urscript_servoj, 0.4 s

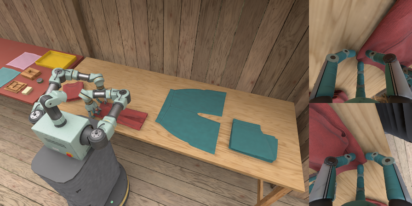R joints 88 1 -90 112 -133 113 135, 353 79 18, 7 0 -100, -50 87 -4, 29, tips 0 -22 147, 20 11 147, -20 11 147. L joints 101 21 -109 93 -104 91 -79, 498 84 18, -7 0 -100, -49 -87 3, 29, tips 0 23 147, 20 -11 146, -20 -11 147. Torso joints 243. Base. Camera -393 -761 1226, 62 26 -74, 36 -93 -3
servoj([1.5295, 0.0129, -1.5731, 1.9596, -2.3270, 1.9707, 2.3488]) # right
rq_move(202) # right
set_thumb([0.000, -0.022, 0.147]) # right
set_index([0.020, 0.011, 0.147]) # right
set_middle([-0.020, 0.011, 0.147]) # right
servoj([1.7585, 0.3739, -1.8973, 1.6302, -1.8150, 1.5956, -1.3701]) # left
rq_move(202) # left
set_thumb([0.000, 0.023, 0.147]) # left
set_index([0.020, -0.011, 0.146]) # left
set_middle([-0.020, -0.011, 0.147]) # left
set_torso([0.243])
set_base([0.000, 0.000, 0.0000])

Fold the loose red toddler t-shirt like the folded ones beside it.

servoj([1.5290, 0.0130, -1.5735, 1.9620, -2.3277, 1.9710, 2.3510]) # right
rq_move(233) # right
set_thumb([0.000, -0.015, 0.144]) # right
set_index([0.009, 0.005, 0.142]) # right
set_middle([-0.010, 0.005, 0.142]) # right
servoj([1.7574, 0.3737, -1.8974, 1.6282, -1.8148, 1.5951, -1.3716]) # left
rq_move(233) # left
set_thumb([0.000, 0.014, 0.144]) # left
set_index([0.010, -0.006, 0.142]) # left
set_middle([-0.009, -0.005, 0.142]) # left
set_base([0.000, 0.000, 0.0003])
